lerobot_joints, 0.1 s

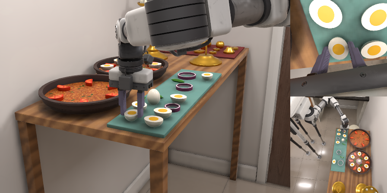R joints -80 91 103 127 -82 -79 -150, 599 113 38, 0 1 -100, -98 -21 0, 40. Torso joints 677. Base. Camera 75 839 411, 52 -78 -35, -84 -54 -2
{"j1.pos": -80.0, "j2.pos": 91.0, "j3.pos": 103.3, "j4.pos": 127.2, "j5.pos": -82.3, "j6.pos": -79.4, "j7.pos": -150.1, "grip.pos": 36, "t1.pos": 676.5, "forward.pos": 0.0, "left.pos": 0.0, "turn_left.pos": 0.0}

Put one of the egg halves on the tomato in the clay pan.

{"j1.pos": -79.9, "j2.pos": 91.3, "j3.pos": 102.4, "j4.pos": 127.3, "j5.pos": -83.1, "j6.pos": -79.8, "j7.pos": -150.1, "grip.pos": 35, "t1.pos": 676.5, "forward.pos": 0.0, "left.pos": 0.0, "turn_left.pos": 0.0}
